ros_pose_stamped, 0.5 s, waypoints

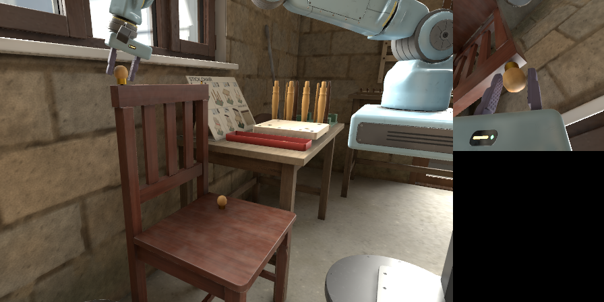R 720 409 910, 24 20 -95, 33 90 27, 43. Camera 115 872 892, 49 -83 -25, -86 -51 1
pose: {position: {x: 0.7201, y: 0.4094, z: 0.9104}, orientation: {x: 0.184, y: 0.970, z: 0.121, w: 0.102}}
gripper: {position: 0.0431}

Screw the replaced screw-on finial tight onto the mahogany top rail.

pose: {position: {x: 0.7011, y: 0.4076, z: 0.9057}, orientation: {x: -0.306, y: 0.944, z: 0.064, w: 0.107}}
